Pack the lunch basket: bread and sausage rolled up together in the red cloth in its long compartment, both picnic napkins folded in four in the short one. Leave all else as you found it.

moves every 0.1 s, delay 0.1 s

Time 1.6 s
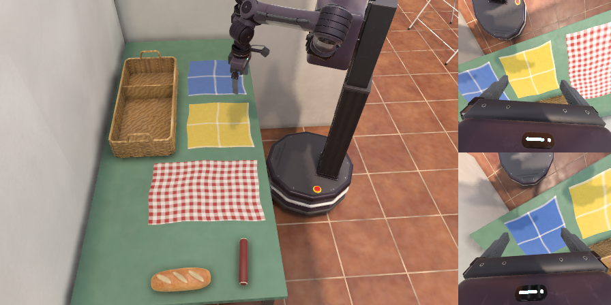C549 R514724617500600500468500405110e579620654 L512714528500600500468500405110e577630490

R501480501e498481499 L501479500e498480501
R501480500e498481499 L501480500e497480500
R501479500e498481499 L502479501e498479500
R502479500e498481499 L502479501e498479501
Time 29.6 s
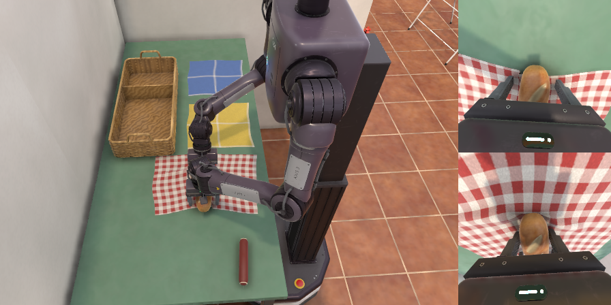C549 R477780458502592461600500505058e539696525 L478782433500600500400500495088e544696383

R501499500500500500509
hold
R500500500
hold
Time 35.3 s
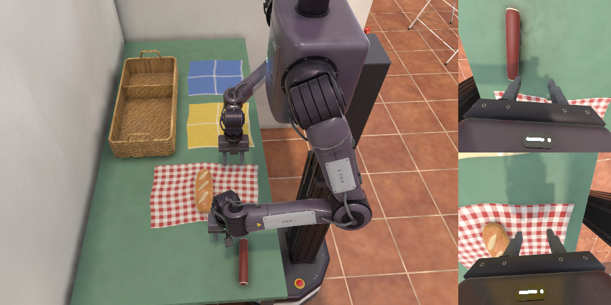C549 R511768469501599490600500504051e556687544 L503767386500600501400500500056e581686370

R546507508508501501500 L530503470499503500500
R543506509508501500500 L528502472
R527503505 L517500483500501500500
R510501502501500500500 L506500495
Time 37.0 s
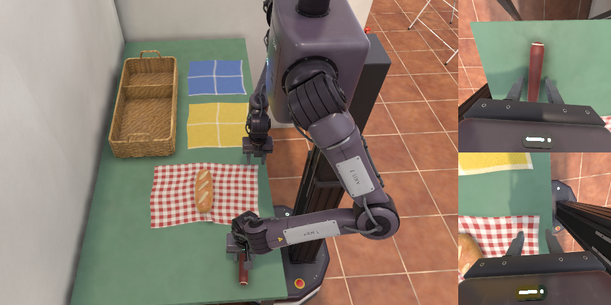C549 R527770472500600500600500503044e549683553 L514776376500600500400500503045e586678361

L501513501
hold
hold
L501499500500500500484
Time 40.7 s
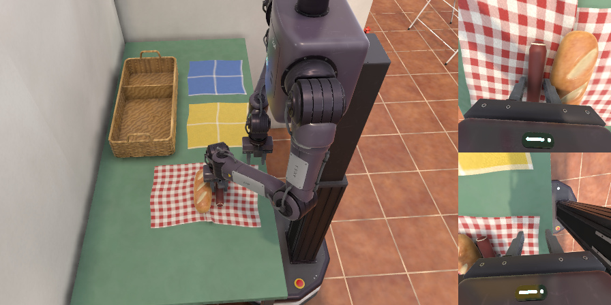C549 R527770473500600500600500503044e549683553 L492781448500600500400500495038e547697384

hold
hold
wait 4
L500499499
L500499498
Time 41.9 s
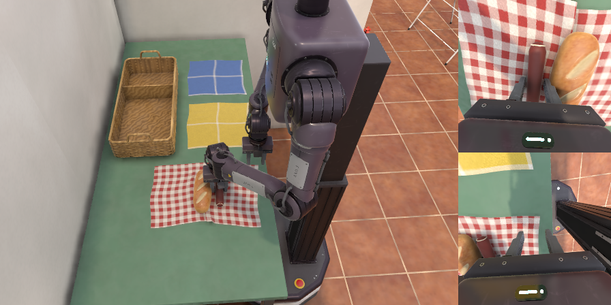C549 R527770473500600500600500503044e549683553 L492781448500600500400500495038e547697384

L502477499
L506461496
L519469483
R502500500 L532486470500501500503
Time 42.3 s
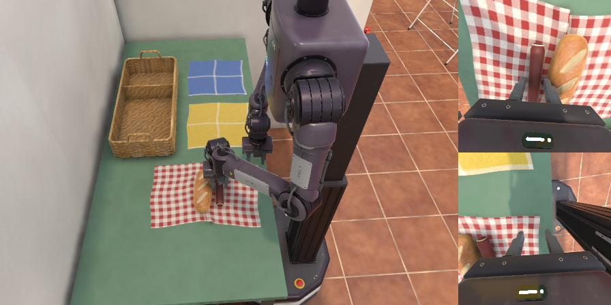C549 R527770473500600500600500503044e549683553 L495769445500600500400500495038e555696382

L539497464
L540502463500501500505
R501499500 L539503463
L539503463500501500506
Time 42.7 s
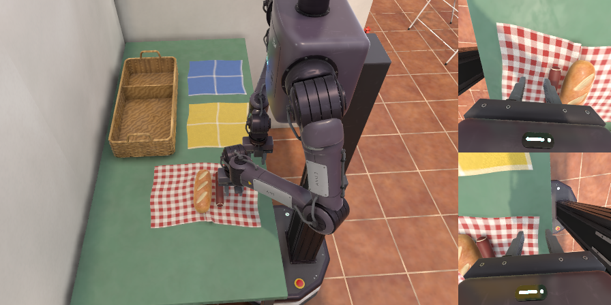C549 R528770473500600500600500503044e549682553 L510769431500600500400500496041e567688364

R501500501500501500500 L540503464
R502500501 L537502467
L523501480
L508501493
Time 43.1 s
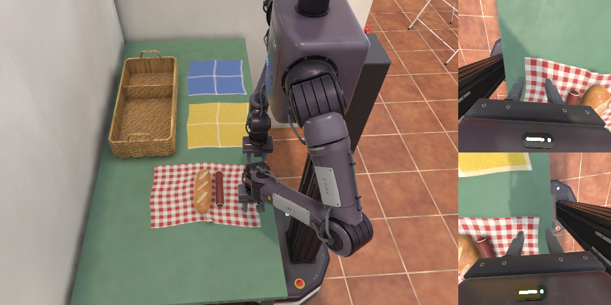C549 R528770473500600500600500503044e549682554 L526770416500600500400500497044e569676348

L501500500
hold
R500500501
hold
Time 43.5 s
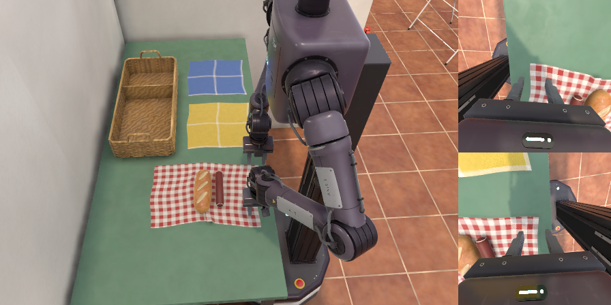C549 R528770473500600500600500503044e549682554 L527770416500600501400500497044e569676348

hold
L500500501
hold
hold
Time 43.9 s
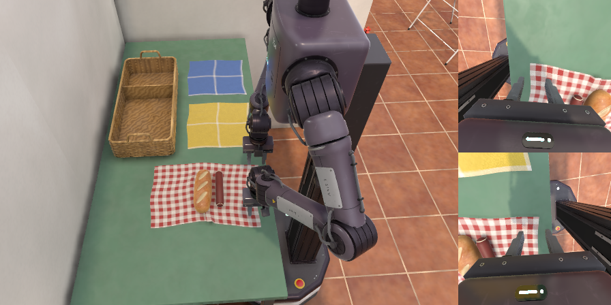C549 R528770473500600500600500503044e549682554 L526770416500600501400500497044e569676348

L501500500
hold
R500507500500499500500 L501507500
R499520500500498500500 L500521499500499500500
R499525500500498500500 L500526499500498500500
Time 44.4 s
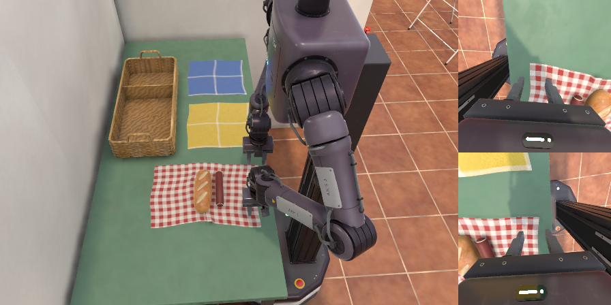C549 R528773473500600500600500504044e548683553 L527773416500600500400500497044e568677349

R499521500 L500521499
R500515500500499500500 L501515500
R501511500 L501512500
R501508501 L501508500
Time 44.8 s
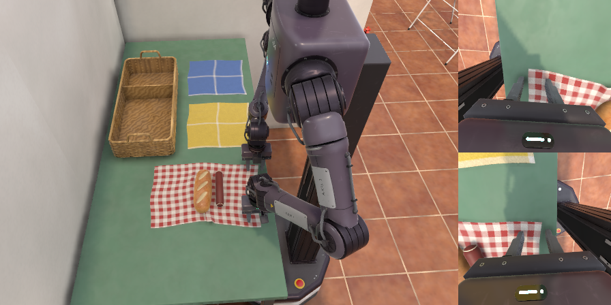C549 R527782473500600500600500506044e546685550 L526782415500600500400500495044e566680350

hold
R502503501500500500460 L502504500500500499460
R501503501500500499460 L501504500500500499460
R501503501500500499460 L501504500500500499460
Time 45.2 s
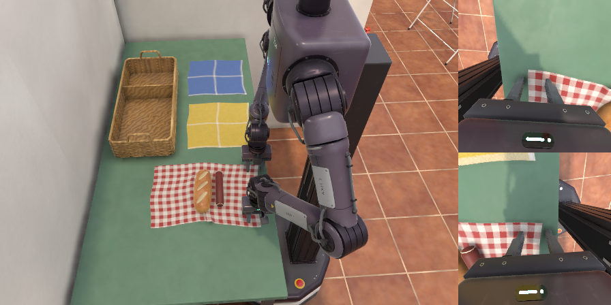C549 R527782473499600500600501505045e545685550 L526782415499600500400499495044e566679350

hold
R502503501501500499461
L504504500500500498490
L505504499500500498491
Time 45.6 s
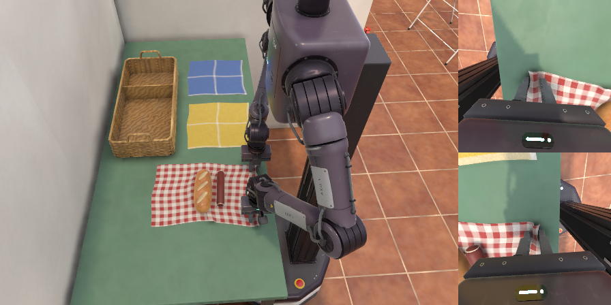C549 R526782473499600500600501505004e545685550 L526782416499600500400499495021e566680350

L504504499500500499490
L504504499500500499490
L503504499500500499490
hold
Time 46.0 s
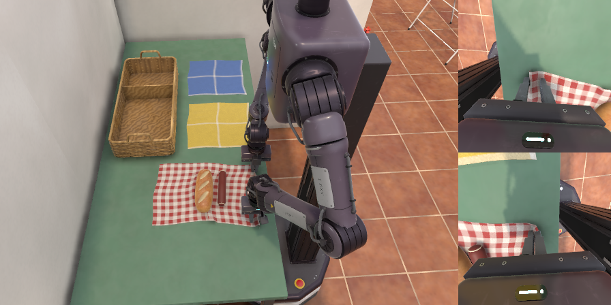C549 R526782473499600500600501505003e545685550 L525782416499600500400499494014e565680350

L504504499500500499493
L505504499500500499494
L505504499500500499494
L505504499500500499494
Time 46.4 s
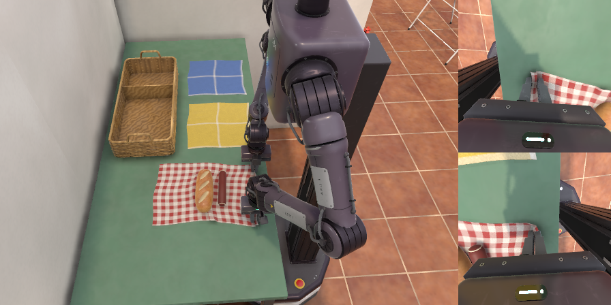C549 R526782473499600500600501505003e545685550 L525782416499600500400499494013e565679350

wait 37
R503504502
hold
hold
L504505499
hold
hold
hold
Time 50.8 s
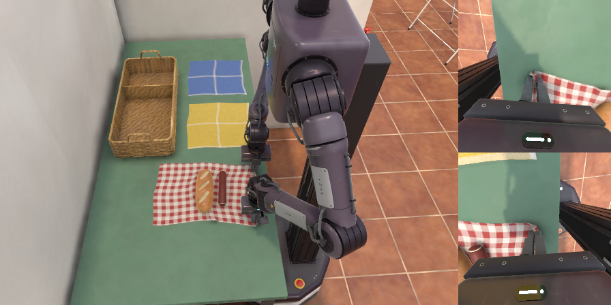C549 R526782473499600500600501505003e545685550 L526782416499600500400499494009e565679350

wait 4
R493485502 L499485500
R481466502500500499500 L493467501
R472457502 L482458503500500499500e521502512
R469458502 L474458504e527512531
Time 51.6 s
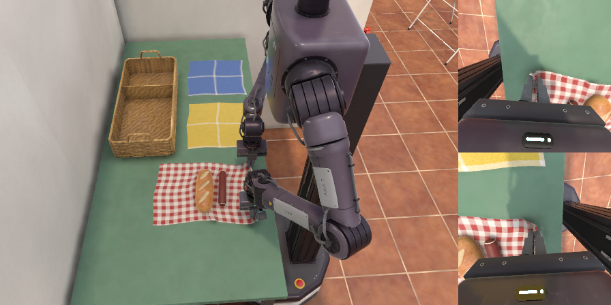C549 R519770473500600500600500505002e552685549 L521771416500600501400500494008e570679351

R464463503 L466463503e527522551
R459470504 L460470502e521527571
R454478504501500501500 L456479501e506528578
R452487504 L452488501
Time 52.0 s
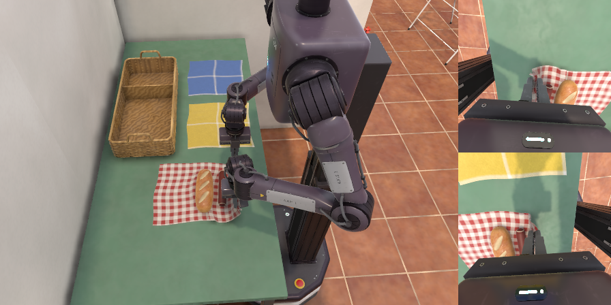C549 R499756474500600500600500505002e566691528 L502757417500600501400500494008e578689380

R450500503 L450500502
R450511501 L451510502
R455520500 L455519500
R461525500 L461525500
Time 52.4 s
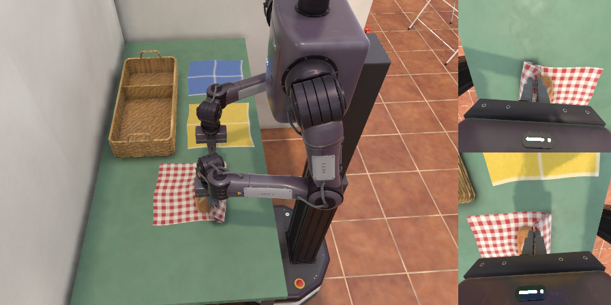C549 R480761475500600501600500505002e553696517 L483761418501600500400501494008e562696390

R467528500 L467529499
R473528500499500501534 L473528499500500501528
R482519500 L482519499
R491507501500500500500 L491508499
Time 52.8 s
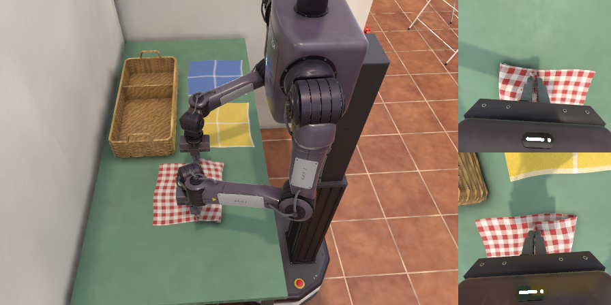C549 R468772474500600500600500505002e538697520 L471772417501600500400501495008e546696383

R495502500 L495502500
R496501499 L496501500
R498501500 L497501500
R499500500
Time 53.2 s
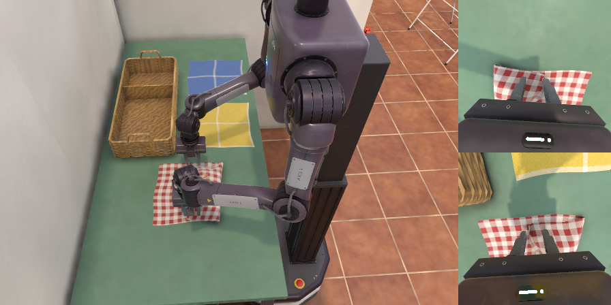C549 R466773474500600500600500505036e536697520 L469773417500600500400500495036e544696383

hold
L501499500
hold
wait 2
R490485500 L490485500
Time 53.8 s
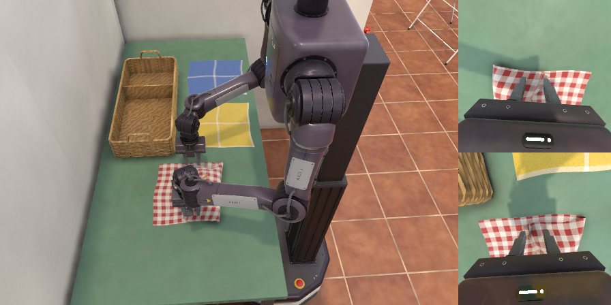C549 R465773474500600500600500505036e535697520 L469773417500600500400500495036e544696383

R477473499500500500503 L478473499500500500503
R467478498 L468479498500501500500
R462492498500501500505 L464492496500501500505
R458503498 L463502496500501500500
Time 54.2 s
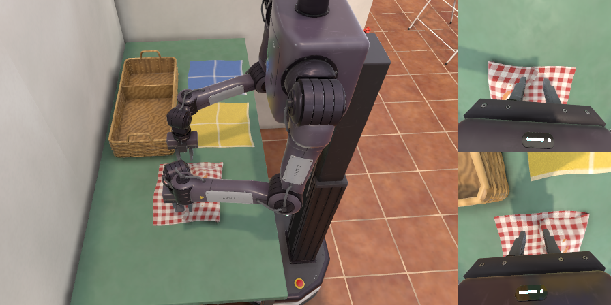C549 R455765474500600500600500505041e527696512 L458765416500600500400500495036e535696389

R458509499500502500500 L465509497500502500508
R460511499 L466511496
R464510499500501501500 L468510495500501501500
R479505500 L481505497
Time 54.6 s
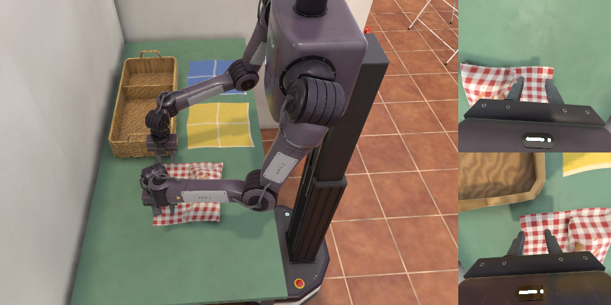C549 R436769473501600500600499503041e509690510 L442770414501600500400501497044e519691388

R494500500500501501503 L495501499
hold
hold
hold
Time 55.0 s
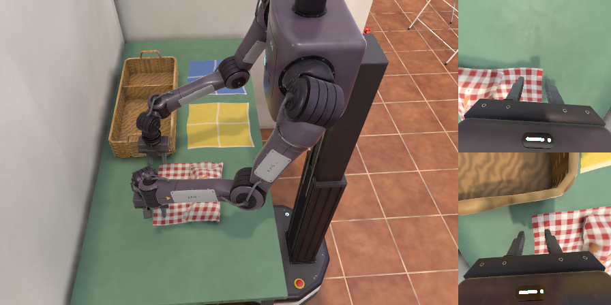C549 R432770473500600500600500502041e507689509 L439771414500600500400500498044e517690388

hold
hold
hold
hold
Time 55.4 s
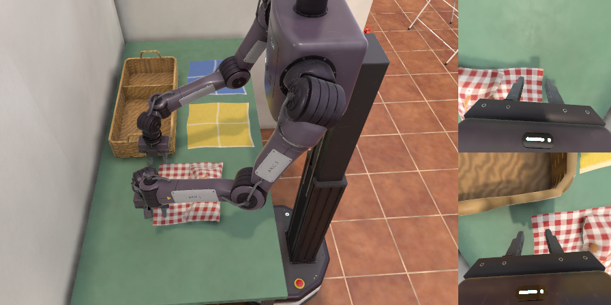C549 R432770473500600500600500502044e507689509 L438771414500600500400500498044e517690388

hold
hold
hold
L501498500
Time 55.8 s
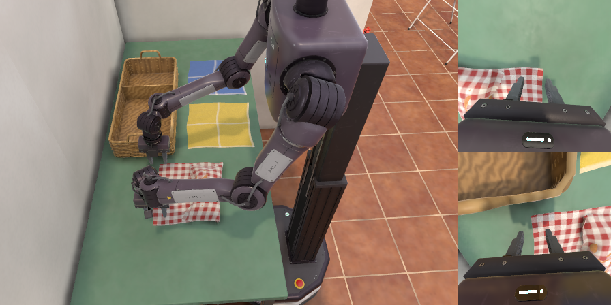C549 R432770473500600500600500502044e507689509 L439771414500600501400500498044e517690388

hold
hold
hold
R503513500500505500500 L497512505500499500500
R505525501500509500500 L494524509500498500500
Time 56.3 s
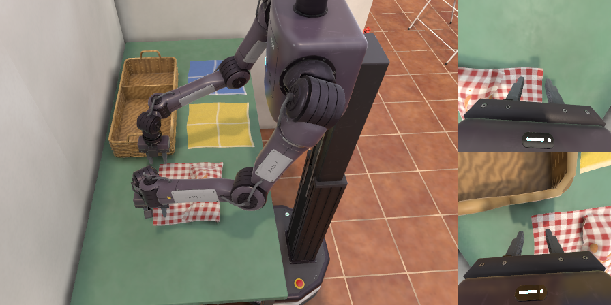C549 R432771473500600500600500501044e507689509 L438771414500600501400500497044e516690388

R504525501500508500500 L494524507499498500500
R502517501500505501500 L497517504
R503513500 L500512502500499501500
R503510500 L501509501
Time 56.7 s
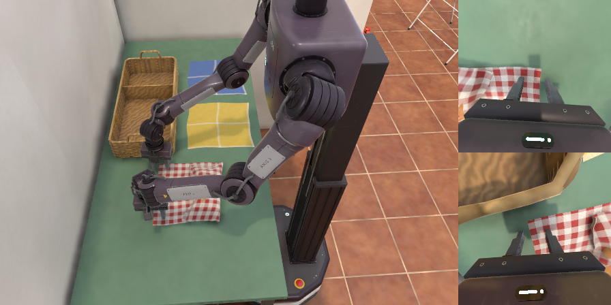C549 R433781473500600500600500491044e505688508 L436781417500600500400500495044e511687390

R502505500 L502505500
hold
R502504500500500499460 L502503500500500500460
R502504500500500500460 L502504500500500500460
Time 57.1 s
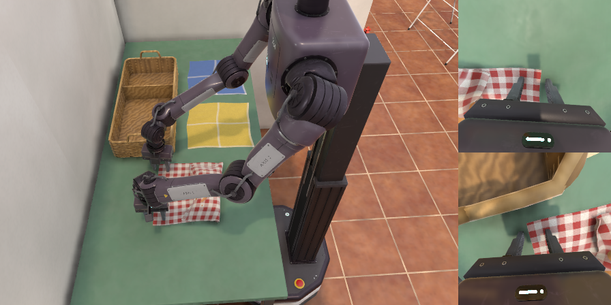C549 R433782473500600500600500491044e504687507 L436782417500600500400500494044e510686391

R502504500500500500460 L502504500500500500460
R502504501500500500460
L501503500500500500463
hold
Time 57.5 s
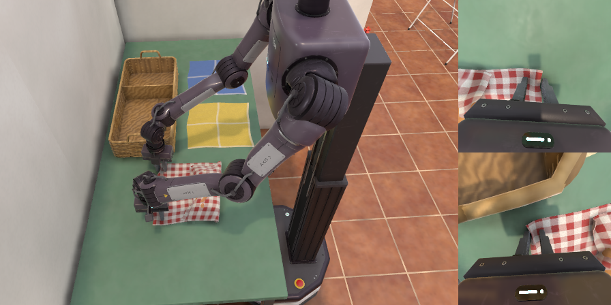C549 R434782472501600500600499491006e504687507 L436782417500600500400500494015e509686391

L500503500500500501500
hold
hold
hold
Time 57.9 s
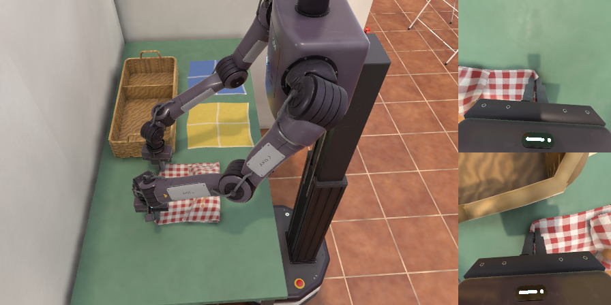C549 R433782472500600500600500491003e504687507 L436782417500600500400500494003e509686391

L502504499
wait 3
R508485501500494500500 L509484500
R515465501500488500500 L516465501
R521454501500489501500 L522454500
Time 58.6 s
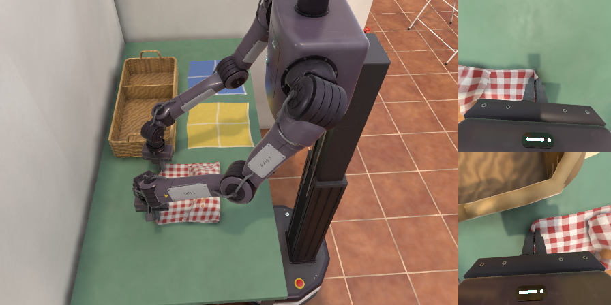C549 R435778472500600500600500497002e509690511 L438778417500600500400500494003e516690389

R527454501500494500500 L528454500
R531458502501497500500 L532458500
R534464502 L535464500
R540473502 L540473500
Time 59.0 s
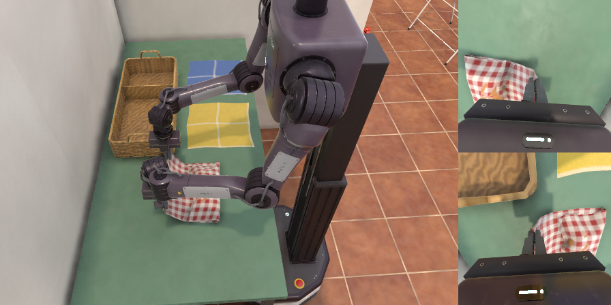C549 R449757473499600500600501506002e526696507 L452757418499600501400499495003e532696395

R544481503 L545482499
R548493503 L548493499
R549504503 L550503500
R546515503 L547515501
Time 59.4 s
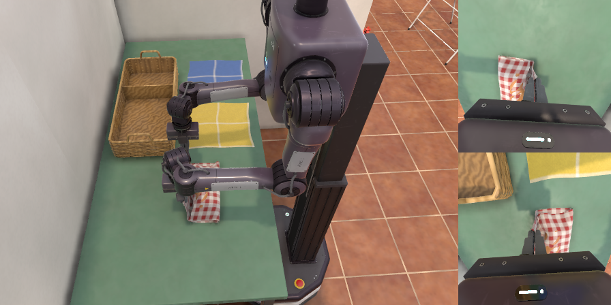C549 R469754474499600500600501506002e545698505 L472754418499600500400499494003e552697401

R542523502 L541523501
R535528501 L535528501
R530530501e504493545 L531530501
R528531502e499491541 L528531501
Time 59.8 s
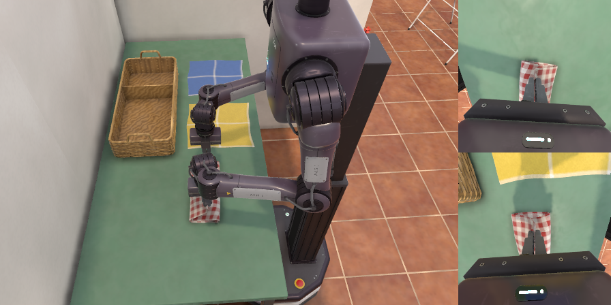C549 R484765474500600501600500506002e551696524 L488765419500600500400500495003e560695381

R527530502499500500534e494491535 L526530500501500500533
R520520502e494493523 L520521499
R513510502 L513510500
R509505501 L509505500
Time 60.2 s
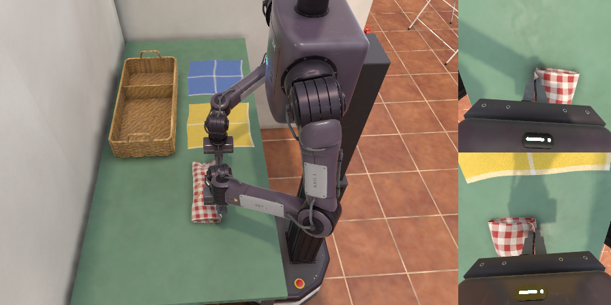C549 R492774475500600500600500506007e549692535 L496774419500600500400500495003e560691368

R509503501 L508504500
L505502500
R502501500
L501499500
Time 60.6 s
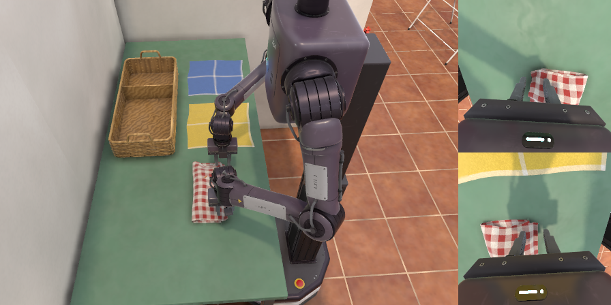C549 R495775475500600500600500506036e549692537 L498775419500600500400500495036e560691367

R501500500
hold
R502496501 L501497501500500500503
R508482505 L503482506
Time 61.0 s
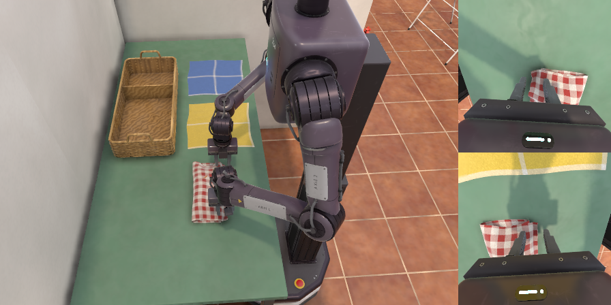C549 R495775475500600500600500506036e550692537 L498775419500600501400500495036e561691367

R514469510500500500503 L502468513500500500528
R520474518 L492472524
R523487525500500500505 L480484533499500500540
R522495529 L472491538499500500539
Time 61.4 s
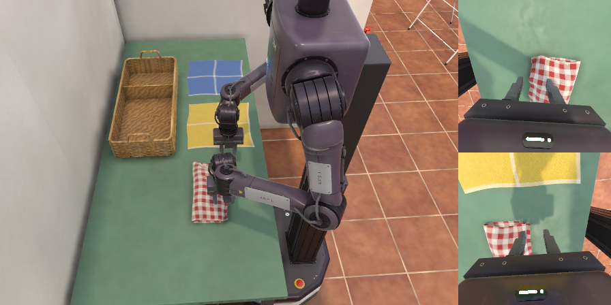C549 R504765484500600500600500506036e561688541 L493764431500600500400500495070e562695380

R521497529500500500508 L471493540500500500540
R523497528 L471493539500500500533
R523497526 L475494535
R515498515 L486496521
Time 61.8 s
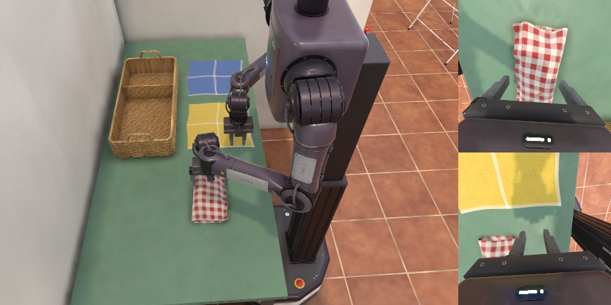C549 R512764495500600500600500506044e566677555 L481761446500600500400500495110e548698393

R506499504
L501499498
hold
hold
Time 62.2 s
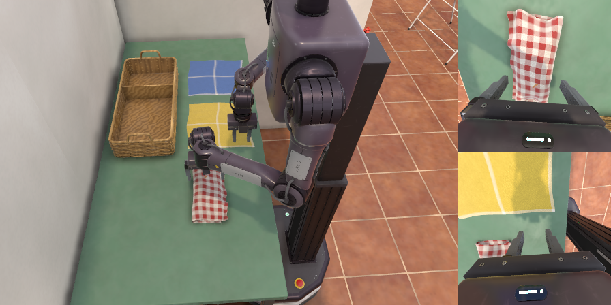C549 R513764496500600500600500506044e566675556 L480761447500600500400500495110e547698394

hold
hold
hold
hold
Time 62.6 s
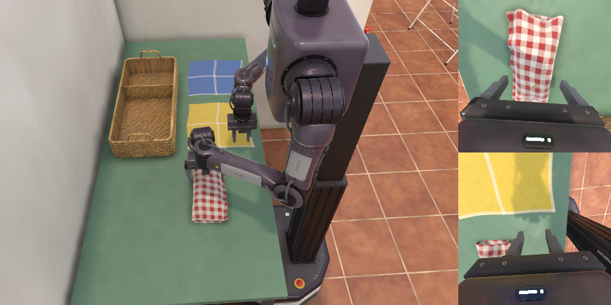C549 R513764496500600500600500506044e566675556 L480761447500600500400500495110e547698394

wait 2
L501500499
hold
L500500499
hold
